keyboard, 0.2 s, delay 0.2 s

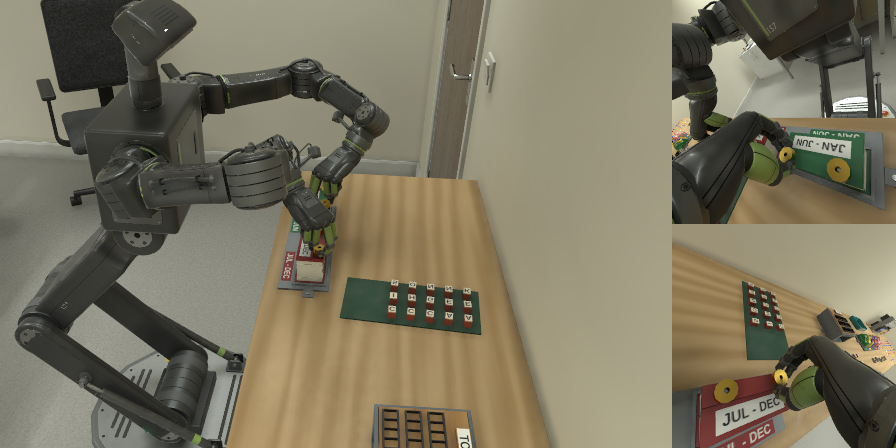R -12 788 1105, 5 100 -4, 74 -6 -67, 16, tips 13 31 124, 24 63 126, 5 61 124, -10 43 56, -22 42 51. L 0 786 1297, -6 100 -5, 79 8 61, 17, tips 15 -31 124, 24 -62 125, 6 -64 125, -10 -43 56, -22 -42 51. Base. Camera 880, 2 55 84, 100 -3 0

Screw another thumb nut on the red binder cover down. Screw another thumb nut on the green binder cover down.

R> w1 e11 x15 L> e11 x15
